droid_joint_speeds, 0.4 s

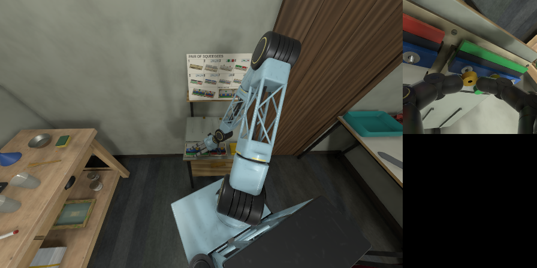R joints 45 46 19 139 -42 -17 -84, 511 -99 52, 35 28 -89, -11 96 26, 16, tips 0 -21 158, 30 102 172, 0 18 160, -30 102 172. Torso joints 611. Camera 8 170 937, 57 -27 -78, -43 -90 0

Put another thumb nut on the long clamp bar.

[-0.29, -0.03, -0.22, 0.11, 0.52, -0.31, 0.09, 0.99, 0.000, 0.003, -0.002, 0.000, -0.013, 0.008, 0.000, -0.007, -0.004, 0.000, -0.012, 0.008, 0.000]
